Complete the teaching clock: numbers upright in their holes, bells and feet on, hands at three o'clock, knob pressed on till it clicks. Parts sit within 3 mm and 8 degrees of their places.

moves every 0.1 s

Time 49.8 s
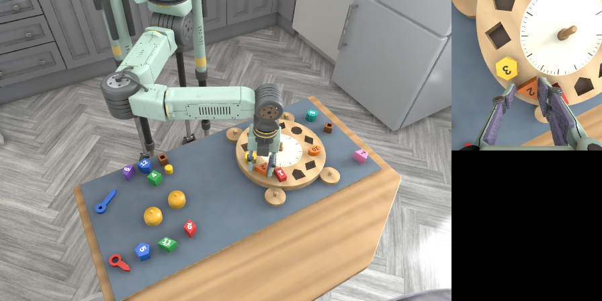C550 R523696400500600500599500487044e433638412

hold
R500495500
R500488500
R492480499500508500500
R478477499500520500500
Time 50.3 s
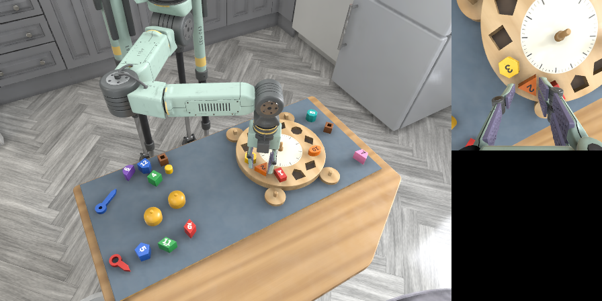C550 R522691400500600500599500483044e432636412

R461479497500532500500
R447488497500540500500
R439495496501544500500e447498524
R436499496501545500500e446500529
R437500496501544500500e450499532
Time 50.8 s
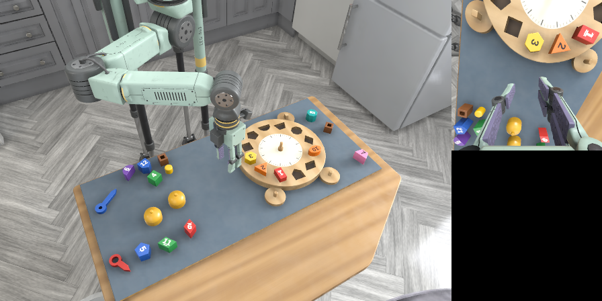C550 R498685399501600500570499429044e408633423

R436500496500545501500e451498536
R436500496500545501500e455500538
R437500496501545501500e459498540
R440501496501543500500e466497539
R444502496501540500500e471498537
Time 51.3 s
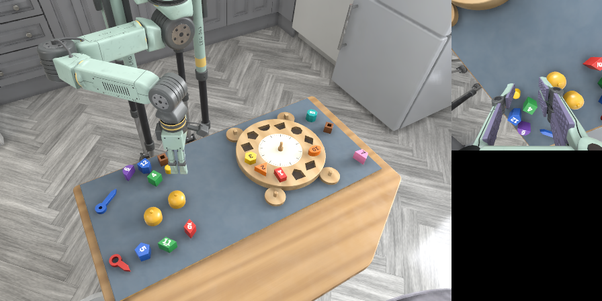C550 R465685397500600500496500400044e385632444

R453504496500534501500e477501531
R462506497500527501500e484501524
R475509498500518501500
R488510499500510501500
R496508500500504500500
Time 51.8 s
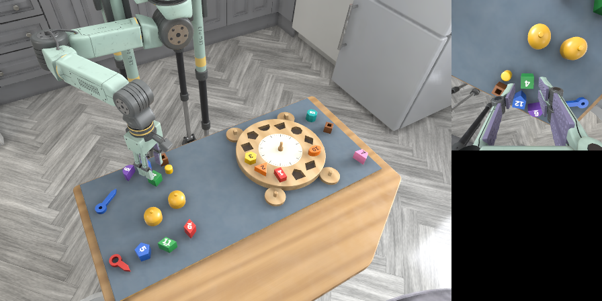C550 R445688396500600500448500414044e377633455

R500503500500501500500
R500501500
hold
hold
R500501500
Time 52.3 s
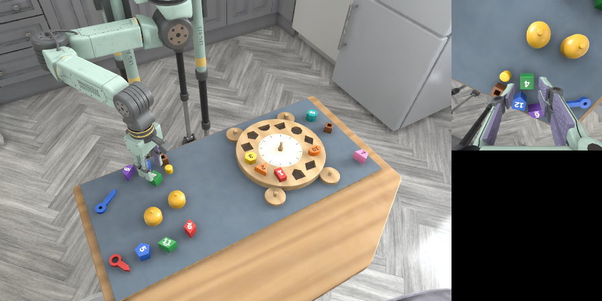C550 R445690396500600500447500416044e376634455

R500506500
R500512500
R500516500
R500517500
R500514500
